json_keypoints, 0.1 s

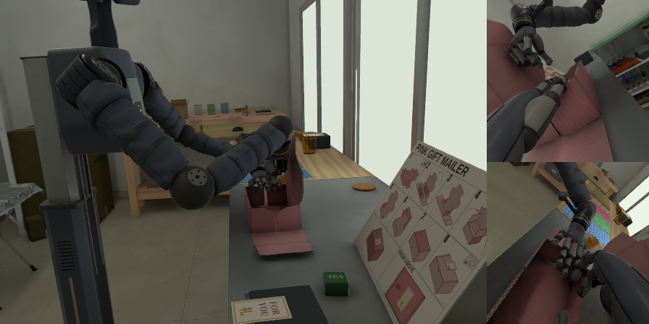R 488 -4 114, 0 9 -100, -3 100 9, 29, tips 16 17 107, 16 77 108, 6 43 74, -10 40 66, -21 39 59. L 462 134 10, -2 -56 -83, -16 82 -55, 28, tips 54 -104 74, 27 -144 97, 5 -151 106, -18 -145 98, -40 -124 84. Base. Camera 380 -1100 442, 3 97 -22, 100 -4 -6
{"right": {"points": [488.5, -14.1, 233.5, 488.8, -28.2, 111.8, 487.2, 20.4, 116.0], "thumb": [15.9, 16.6, 106.7], "index": [16.1, 77.3, 107.6], "middle": [6.2, 43.4, 74.4], "ring": [-9.7, 40.5, 65.7], "little": [-21.0, 39.2, 59.3]}, "left": {"points": [464.2, 201.6, 109.6, 457.9, 154.1, -3.0, 465.4, 114.5, 23.6], "thumb": [54.2, -103.8, 74.3], "index": [26.6, -143.6, 97.1], "middle": [4.7, -150.7, 105.6], "ring": [-17.9, -144.6, 97.5], "little": [-40.1, -124.1, 83.8]}, "base": [0.0, 0.0, 0.000]}

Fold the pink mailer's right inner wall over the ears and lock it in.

{"right": {"points": [490.1, -29.5, 265.3, 490.6, -43.1, 143.7, 489.1, 5.1, 147.9], "thumb": [15.9, 16.4, 106.6], "index": [16.3, 77.7, 107.6], "middle": [6.2, 43.1, 74.0], "ring": [-9.8, 40.4, 64.9], "little": [-21.6, 39.3, 59.7]}, "left": {"points": [464.7, 200.0, 98.3, 454.9, 155.4, -15.4, 463.3, 114.2, 10.8], "thumb": [52.3, -102.7, 77.2], "index": [26.7, -143.5, 97.1], "middle": [4.8, -153.4, 101.8], "ring": [-18.0, -144.7, 97.5], "little": [-39.1, -116.1, 92.8]}}
